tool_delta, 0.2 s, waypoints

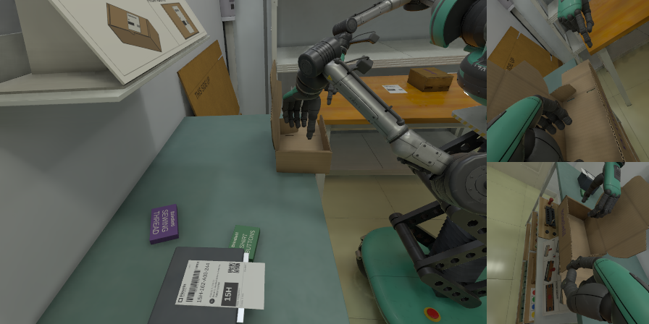R 289 313 895, 3 100 4, -59 5 -81, 0, tips 33 78 94, 29 109 121, 5 40 64, -10 37 59, -21 37 55. L 142 301 622, 1 100 0, 10 0 -100, 52, tips 15 -13 124, 21 -80 125, 4 -81 125, -13 -81 122, -27 -83 109. Base. Camera 1201, -4 54 84, 100 7 0

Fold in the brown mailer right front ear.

R500500500t500500500i500500500m500500500r500500500l500500500 L500500512500500500501t500500501i500500500m500500500r500500500l500500500 B500500500
